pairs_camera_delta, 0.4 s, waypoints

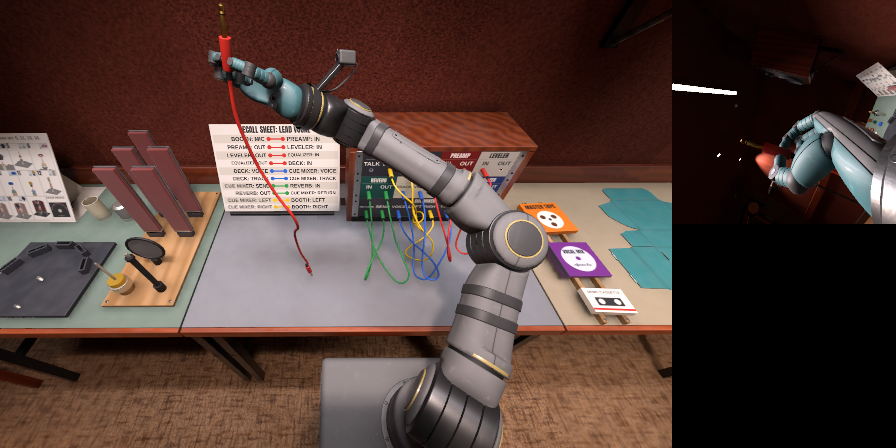R -131 -186 299, -34 16 -93, -90 -32 28, 2, tips 14 28 90, 17 47 92, 5 38 53. Base. Head 0 49. Camera 710, 0 -66 -75

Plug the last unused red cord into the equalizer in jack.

position x=+2 y=-10 z=-12 rotation rx=+0.0 ry=+0.0 rz=+0.2 grip=-2 thumb thumb_x=+2 thumb_y=+10 thumb_z=-5 index index_x=+1 index_y=-10 index_z=-6 middle middle_x=+0 middle_y=+0 middle_z=+0 | base forward=+0 left=+0 turn_left=+0.0
